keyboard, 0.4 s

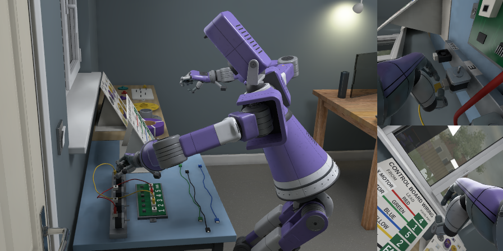R -6 509 2054, -68 70 23, -73 -62 -28, 14, tips 17 27 106, 17 67 108, 7 43 74, -10 40 66. L -281 764 1599, -82 56 -11, 13 0 -99, 11, tips 17 -29 107, 17 -65 108, 6 -45 64, -11 -42 57. Base. Camera 843, 1 32 95, 100 -3 0

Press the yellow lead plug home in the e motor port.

L> a5 r23 i2 x1 thumb 1 0 0 index 0 1 0 middle 0 0 5 ring 0 0 5
